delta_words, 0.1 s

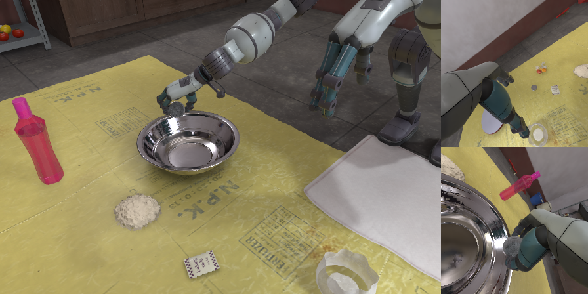R -167 621 1046, -23 89 39, -95 -13 -27, 54, tips 21 20 153, 30 94 155, 5 94 154. L 213 262 504, 0 100 0, 73 0 69, 119, tips 21 14 152, 30 -130 154, 6 -130 154. Camera 802, 0 61 79, 100 0 0

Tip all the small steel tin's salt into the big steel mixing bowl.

R right 2 up 5 near 7 tipaway 13 tipleft 4 close 15t501519497i499487498m500493498 L right 0
